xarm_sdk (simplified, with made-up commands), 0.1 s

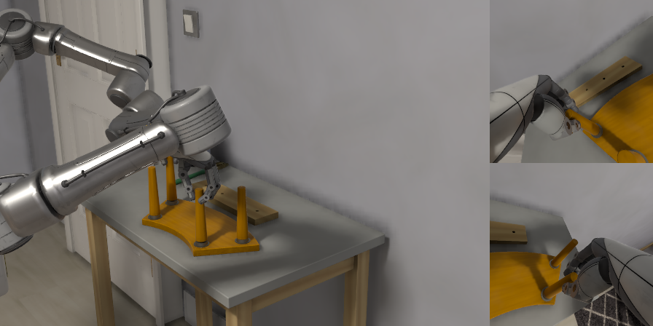R 574 -119 146, 0 1 -100, 73 -68 -1, 12, tips 16 37 134, 26 65 135, 7 66 134, -11 61 132. L 647 145 147, 0 1 -100, -100 -7 0, 12, tips 16 -37 134, 25 -66 136, 6 -64 135, -11 -60 131. Base. Camera -197 -1369 745, 55 76 -34, 81 -59 -2
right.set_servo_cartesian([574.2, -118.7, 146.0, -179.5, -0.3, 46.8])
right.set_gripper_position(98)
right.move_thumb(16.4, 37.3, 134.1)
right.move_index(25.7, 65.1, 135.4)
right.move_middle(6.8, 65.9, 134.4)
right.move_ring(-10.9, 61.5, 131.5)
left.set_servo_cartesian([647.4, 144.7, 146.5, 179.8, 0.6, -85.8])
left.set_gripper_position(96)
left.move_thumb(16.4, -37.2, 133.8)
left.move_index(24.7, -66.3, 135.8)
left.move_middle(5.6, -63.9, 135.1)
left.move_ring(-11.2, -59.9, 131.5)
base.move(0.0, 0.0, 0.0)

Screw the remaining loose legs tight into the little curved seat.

right.set_servo_cartesian([575.4, -117.5, 146.4, -180.1, 0.2, 22.8])
right.set_gripper_position(0)
right.move_thumb(17.4, 53.2, 128.6)
right.move_index(23.6, 55.2, 132.2)
right.move_middle(6.6, 61.1, 132.6)
right.move_ring(-10.9, 61.8, 131.5)
left.set_servo_cartesian([648.3, 146.9, 145.9, 179.8, 0.1, -109.4])
left.set_gripper_position(0)
left.move_thumb(17.4, -53.1, 128.3)
left.move_index(23.2, -55.5, 132.1)
left.move_middle(5.7, -58.3, 132.7)
left.move_ring(-11.2, -60.3, 131.5)
base.move(-0.1, -0.1, 0.0)
